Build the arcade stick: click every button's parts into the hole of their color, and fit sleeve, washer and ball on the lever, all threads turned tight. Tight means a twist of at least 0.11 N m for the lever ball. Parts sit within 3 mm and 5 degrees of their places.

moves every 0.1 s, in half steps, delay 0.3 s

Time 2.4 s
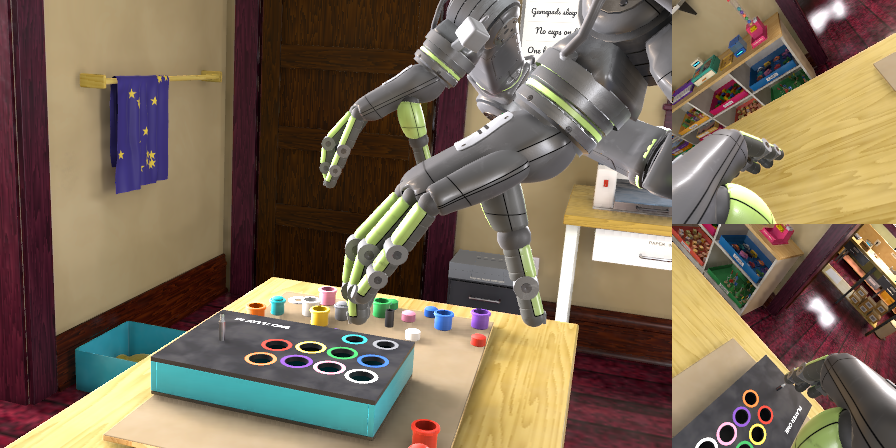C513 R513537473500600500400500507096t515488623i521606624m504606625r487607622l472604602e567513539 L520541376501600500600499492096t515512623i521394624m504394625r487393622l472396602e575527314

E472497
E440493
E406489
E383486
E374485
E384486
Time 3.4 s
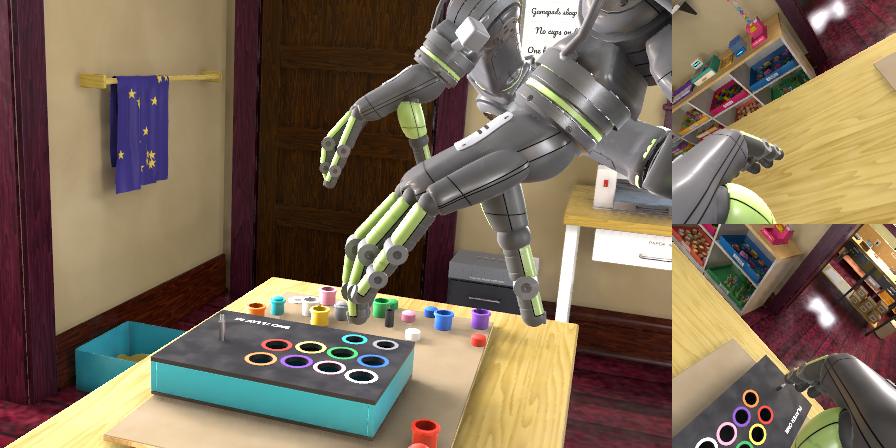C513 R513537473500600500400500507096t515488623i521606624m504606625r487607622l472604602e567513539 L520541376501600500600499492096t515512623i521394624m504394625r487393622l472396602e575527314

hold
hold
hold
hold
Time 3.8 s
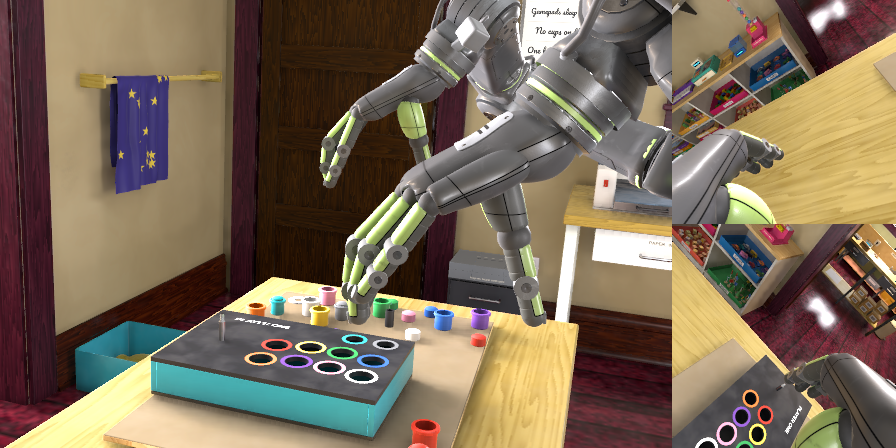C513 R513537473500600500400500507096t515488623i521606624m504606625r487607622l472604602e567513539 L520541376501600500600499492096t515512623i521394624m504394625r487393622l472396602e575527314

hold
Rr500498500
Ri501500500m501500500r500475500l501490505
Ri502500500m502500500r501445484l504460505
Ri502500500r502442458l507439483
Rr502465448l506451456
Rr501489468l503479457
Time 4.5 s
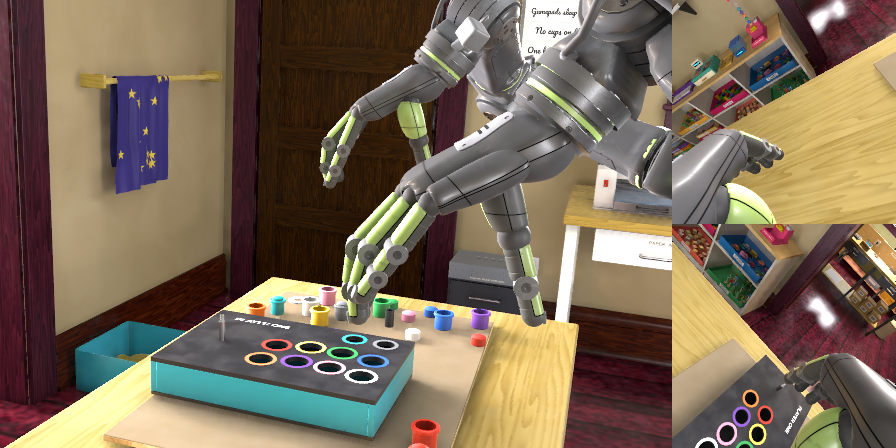C513 R513537473500600500400500507096t515488623i522605624m505606625r487588622l473597606e567513539 L520541376501600500600499492096t515512623i521394624m504394625r487393622l472396602e575527314

hold
Rr501500498l500501492
R505500512500502500500t500506501i500491501m500493500r500501496
R517506548500508500500t500512501i500485501m500488500r500501496l500500498
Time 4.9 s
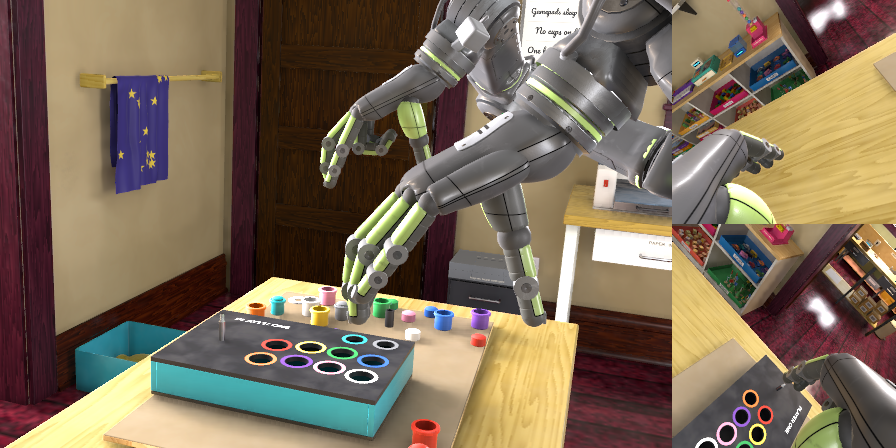C513 R513537473500600500400500507096t515488623i523606624m506606625r490540571l479538565e567513539 L520541376501600500600499492096t515512623i521394624m504394625r487393622l472396602e575527314

R530512587500514500500t500513501i500487500m500488500
R535520606498518501500t500512500i501489500m500488500
R535526606500518500500t500513500i501488500m500488500
R533532603500518500500t500513500i500488500m500488500
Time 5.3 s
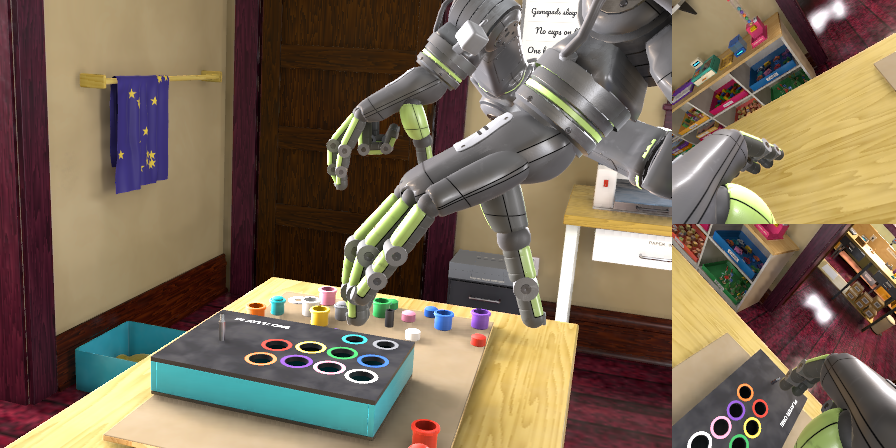C513 R515538479500600501401500511083t515497624i523593625m506597625r490540567l479539560e569514541 L520542375501600500600499492096t515512623i521394624m504394625r487393622l472396602e575527314

R532536598500516500500t500512500i500489500m500488500e576532554
R532540595500516500500t500509500i500495500m501490500e582528549
R531544594500518500500t500502500i500497500m501495500
R531548594500518500500t500502500m500497500
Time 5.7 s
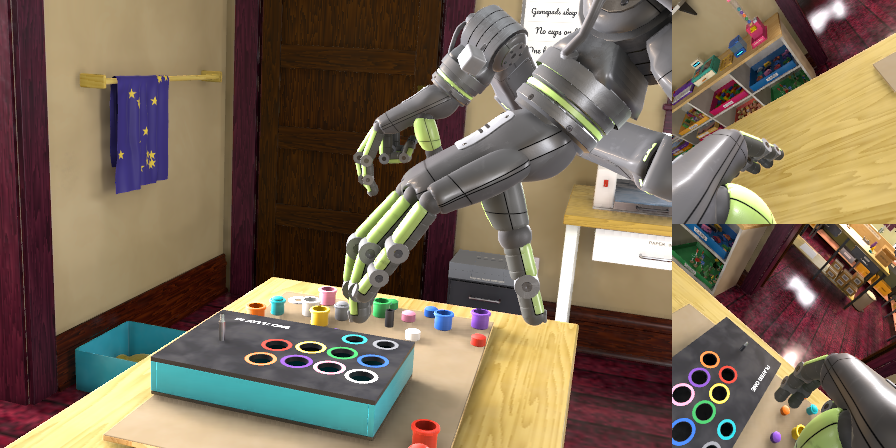C513 R522544502499600500403499524052t515513624i524578625m506582625r490540566l478539560e583521556 L521541376501600500600499492096t515512623i521394624m504394625r487393622l472396602e576527314

R530550592500518500500t500503500i500497500m500498500
R530554590500518500500t501513498i499492499m500493498r500500497l501501498
R529558588500518500500t500505499i500497499m500497499r500500499l500500499
R528560584500518500500t500497500i500503500m500502500r500500501
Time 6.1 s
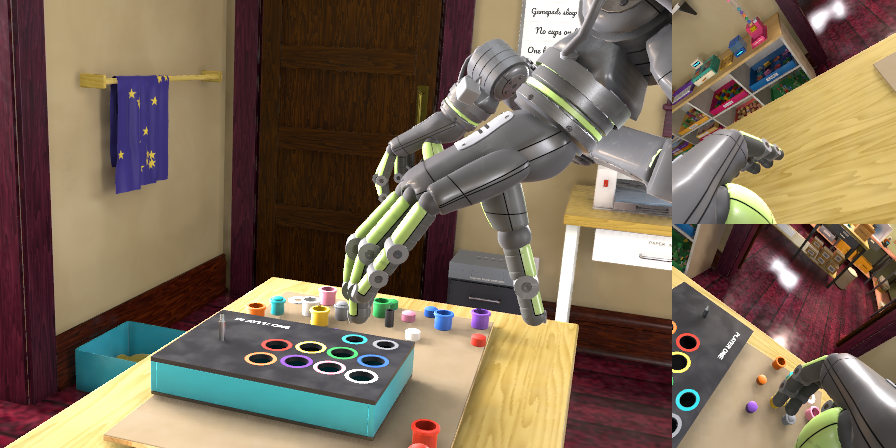C513 R528554522499600500407500537040t515518624i524574625m506574625r490540566l478539560e601528565 L521541376501600500600499492096t515512623i521394624m504394625r487393622l472396602e575527314

R526564582500518500500t499494501m500504501l500500501
R527568579500518500500
R524572576500518500500
R523576572500518500500
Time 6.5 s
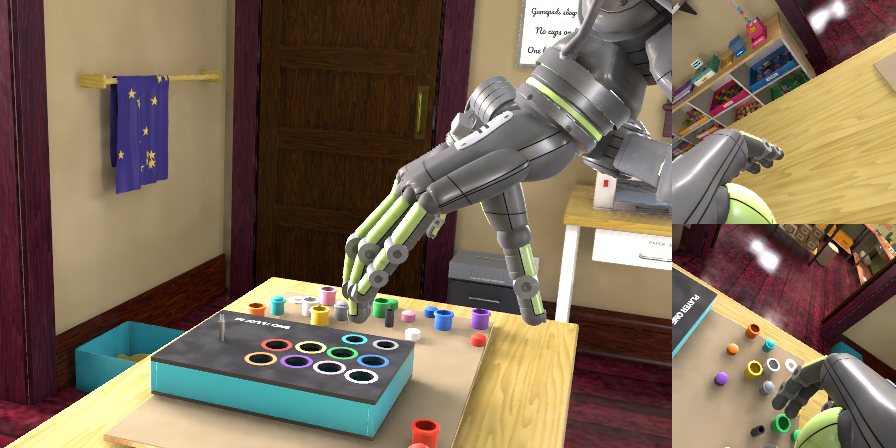C513 R534567541500600500413500549034t515523624i524572625m507572625r490540566l478539559e619534569 L521541376501600500600499492096t515512623i521394624m504394625r487393622l472396602e575527314

R523580569500518500500
R521584563501518502500
R519584557501518502500
R513574544500514500500
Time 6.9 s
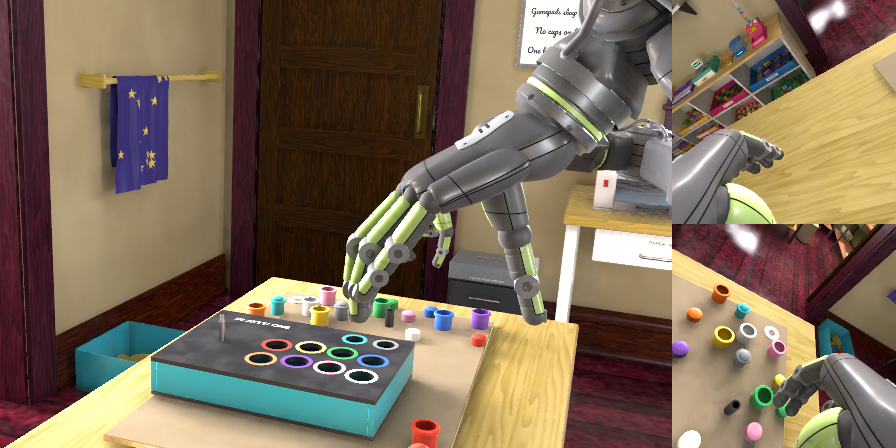C513 R539584557500600499420500559038t515520624i524573625m507573625r490540566l478539559e631536569 L521541376501600500600499492096t515512623i521394624m504394625r487393622l472396602e575527314

R510556531500510500500
R504528515501506502500
hold
hold
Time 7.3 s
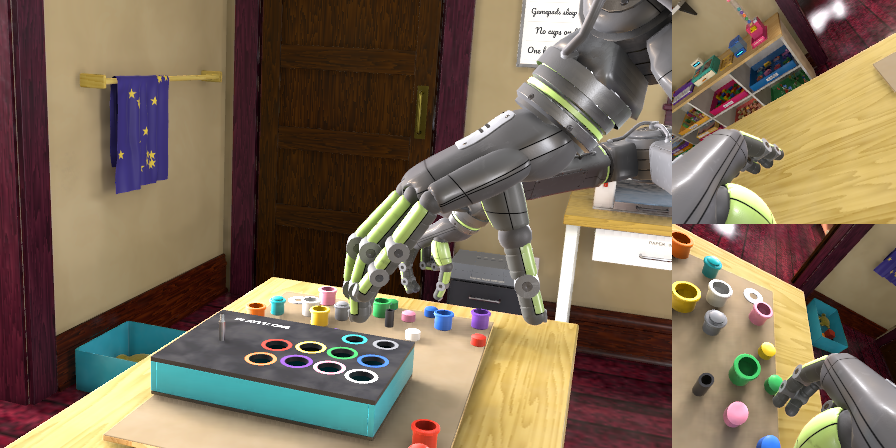C513 R543601569500600499427501568038t515520624i524573625m507573625r490540566l478539559e635536569 L521541376501600500600499492096t515512623i521394624m504394625r487393622l472396602e575527314

hold
hold
hold
R500496497
R500494497
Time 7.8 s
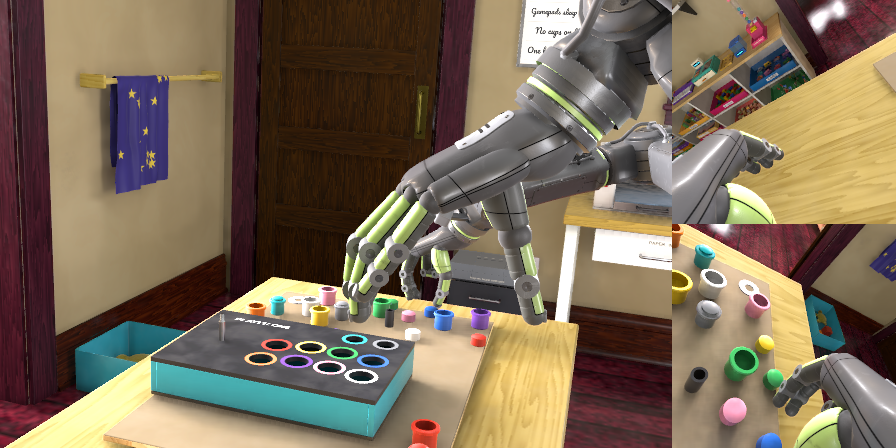C513 R543603570499600500428500569038t515520624i524573625m507573625r490540566l478539559e635536569 L521541376501600500600499492096t515512623i521394624m504394625r487393622l472396602e575527314

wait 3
R504500499
R507504499
R508506501
R508506501
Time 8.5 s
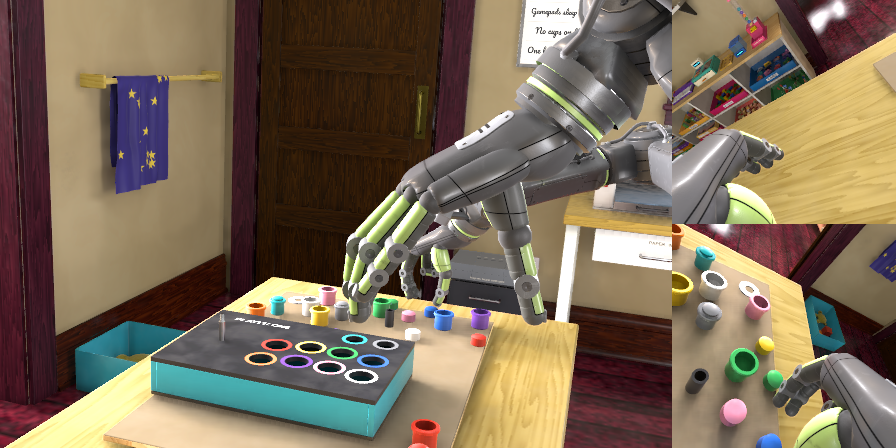C513 R543603570499600500428500569038t515520624i524573625m507573625r490540566l478539559e635536569 L521541376501600500600499492096t515512623i521394624m504394625r487393622l472396602e575527314

R510508500
R509508498
R507506499e503506500
R507506499e501506502
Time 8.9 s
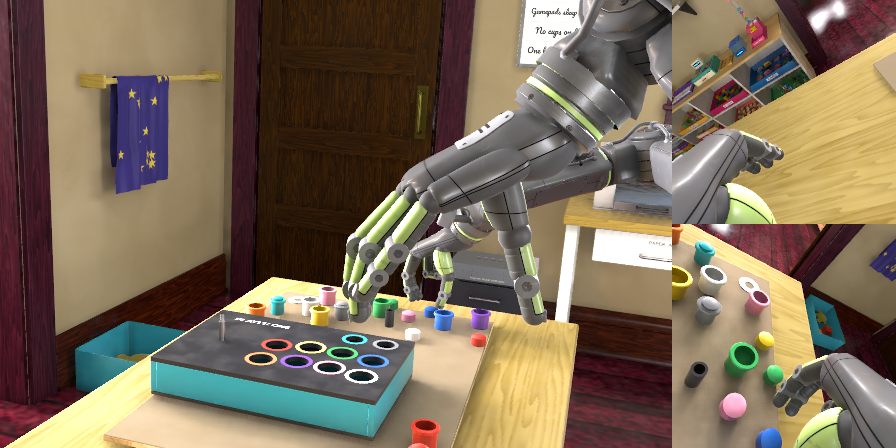C513 R544604570499600500428500569038t515520624i524573625m507573625r490540566l478539559e636536569 L521541376501600500600499492096t515512623i521394624m504394625r487393622l472396602e575527314

R504508499e498504501
R502508499500500500500e494500502
R502510499e494502502
R500510500e494502502
